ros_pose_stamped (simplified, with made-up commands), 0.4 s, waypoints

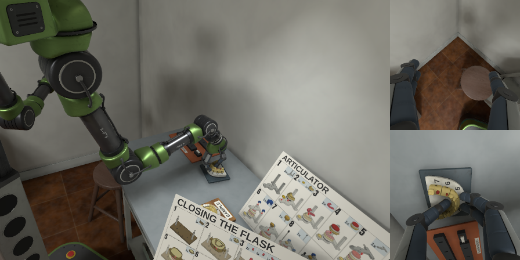R 546 -451 47, -2 3 -100, -78 63 3, 17, tips 0 -17 145, 12 17 146, -12 17 146. L 610 416 53, 57 20 -80, 21 -97 -9, 126, tips 0 75 145, 12 -74 147, -12 -74 147. Base. Camera -331 -768 849, 75 36 -56, 48 -87 9
right_pose: {position: {x: 0.5463, y: -0.4507, z: 0.0475}, orientation: {x: 0.432, y: -0.902, z: -0.017, w: 0.003}}
right_gripper: {position: 0.0172}
right_thumb: {thumb_x: 0.0000, thumb_y: -0.0173, thumb_z: 0.1452}
right_index: {index_x: 0.0115, index_y: 0.0172, index_z: 0.1464}
right_middle: {middle_x: -0.0115, middle_y: 0.0167, middle_z: 0.1464}
left_pose: {position: {x: 0.6104, y: 0.4158, z: 0.0529}, orientation: {x: -0.944, y: -0.088, z: -0.309, w: 0.075}}
left_gripper: {position: 0.1261}
left_thumb: {thumb_x: 0.0000, thumb_y: 0.0752, thumb_z: 0.1454}
left_index: {index_x: 0.0115, index_y: -0.0741, index_z: 0.1465}
left_middle: {middle_x: -0.0115, middle_y: -0.0741, middle_z: 0.1465}
base: {forward: 0.0000, left: 0.0000, turn_left: 0.000}

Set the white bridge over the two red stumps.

right_pose: {position: {x: 0.5466, y: -0.4509, z: 0.0972}, orientation: {x: 0.432, y: -0.902, z: -0.017, w: 0.004}}
right_gripper: {position: 0.0181}
right_thumb: {thumb_x: 0.0000, thumb_y: -0.0190, thumb_z: 0.1452}
right_index: {index_x: 0.0115, index_y: 0.0181, index_z: 0.1463}
right_middle: {middle_x: -0.0115, middle_y: 0.0178, middle_z: 0.1464}
left_pose: {position: {x: 0.6104, y: 0.4156, z: 0.0530}, orientation: {x: -0.944, y: -0.088, z: -0.310, w: 0.075}}
